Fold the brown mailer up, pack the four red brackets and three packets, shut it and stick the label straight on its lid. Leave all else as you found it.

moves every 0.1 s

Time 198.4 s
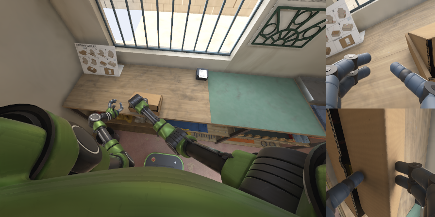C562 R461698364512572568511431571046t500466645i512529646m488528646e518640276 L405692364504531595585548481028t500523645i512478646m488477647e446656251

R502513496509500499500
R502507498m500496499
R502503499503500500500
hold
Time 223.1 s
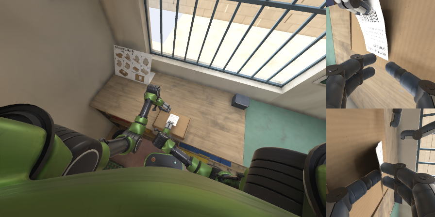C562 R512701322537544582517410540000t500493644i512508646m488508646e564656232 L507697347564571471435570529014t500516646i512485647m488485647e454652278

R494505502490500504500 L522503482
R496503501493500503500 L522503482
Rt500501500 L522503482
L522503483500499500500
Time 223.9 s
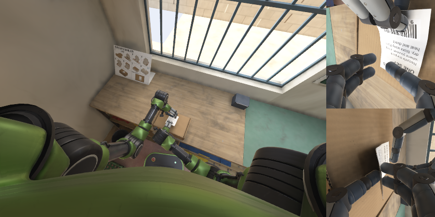C562 R510702322536551578520414547000t500493644i512508646m488508646e561656233 L519701338564571471434570528014t500516646i512485647m488485647e455654273

Ri500499500 L501512497
Rt500501500 L500512497
L500512497
R500500499 L500512496
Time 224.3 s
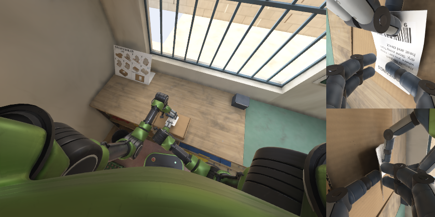C562 R510702322536551578520414547000t500493644i512508646m488508646e561656233 L519705337564571471434570528012t500514645i512485647m488485647e455654272

L501511497
L501509497t500503501
Rm500500501 Lt500506502m500500499
Rt500502500 Lt500509503
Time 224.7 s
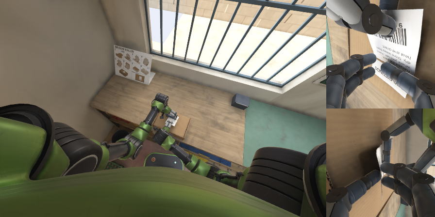C562 R511702322536551578520414547000t500492644i512508646m488508646e561656233 L520707338564571472434570528007t500509643i512485647m488485647e455654272

Lt500511504
Lt500513504
Lt500515505
Rt500499499i500501499m500502499 Lt500516505
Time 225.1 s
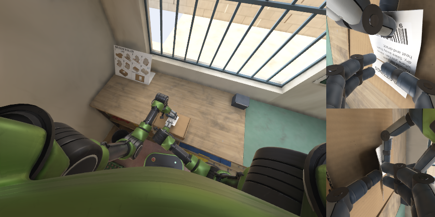C562 R511702323536551578520414547000t500493645i512509647m488509647e561656233 L520707338564571472434570528007t500509643i512485647m488485646e455654272

R500499500t500488500i500510499m500509500 L501505497t500517506
R501498501t500485500i500512499m500510500 L501507498t500518506
R501497501t500485501i500509501 L501508498t500519506
R501497502t500489500i500504501 L501509498t500521506
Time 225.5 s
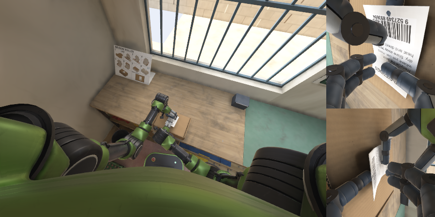C562 R511702323536551578520414547023t500478645i512519646m488518646e561656234 L520707338564571472435570529007t500509643i512485647m488485646e455654273

R501497502 Lt500523506
R502497502t500497500 Lt500524507
R502497502t500500501 Lt500526507
R502497502t500502501 Lt500527507
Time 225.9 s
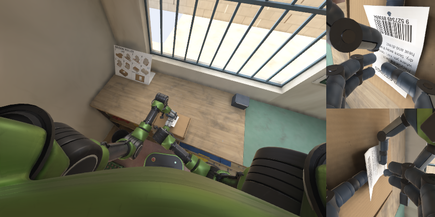C562 R511701324536551578520414547028t500474645i512519646m488519647e561656234 L520707338564571472435570529007t500509643i512485647m488485646e455654273

Rt500503501 L501509497t500529507
Rt500503500 Lt500530507
Rt500503500 Lt500532507
Rt500503500 Lt500533507
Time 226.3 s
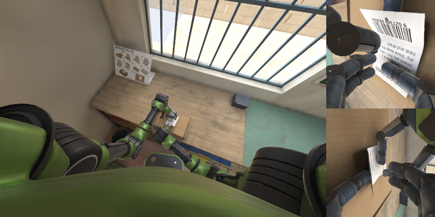C562 R511700324536551578520414547025t500478646i512519646m488519647e561656234 L520707338564571472435570529008t500510643i512485647m488485646e455654273

Rt500503500 Lt500534507
Rt500503500 Lt500535507
Lt500535506
L501511498499500500500t500536506
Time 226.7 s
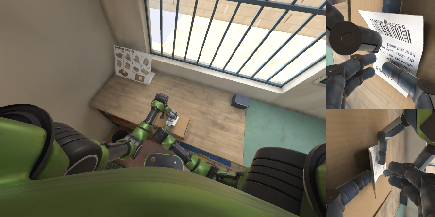C562 R511700324536551578520414547021t500481646i512519646m488519647e561656234 L520706338564571472435570529009t500511644i512485647m488485646e455654273

R501501502 Lt500536506
Lt500537505
R501501502t500499500 Lt500538505
hold
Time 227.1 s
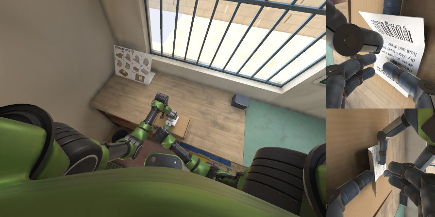C562 R511701325536551578520414547021t500481646i512519646m488519647e561656234 L520706338564571472435570529010t500512644i512485647m488485646e455654273

L500511498
hold
hold
R500501498t500499500
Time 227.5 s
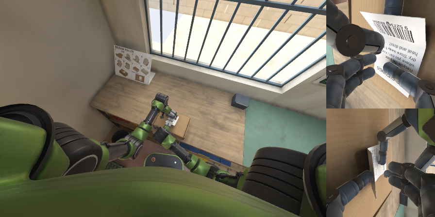C562 R511701325536551578520414547022t500480646i512519646m488519647e561656234 L520706338564571472435570529010t500513644i512485647m488485646e455654273

R498502495
R497503493
R497503492
R496502491
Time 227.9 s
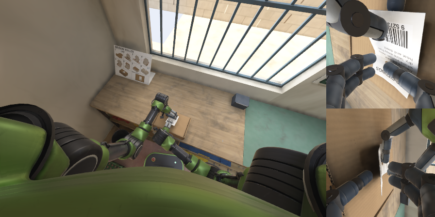C562 R510701322536551578520414547023t500479646i512519646m488519647e562656234 L520706338564571472435570529011t500513644i512485647m488485646e455654273

R495501490
R495500490
R495500490 Lt500536505
R495500490
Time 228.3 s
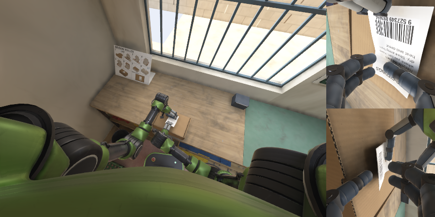C562 R509701319536551578520414547023t500479646i512519646m488519647e563656234 L520706338564571472435570529011t500513644i512485647m488485646e455654273

R495500490
R495500490
R496500490
R497500493
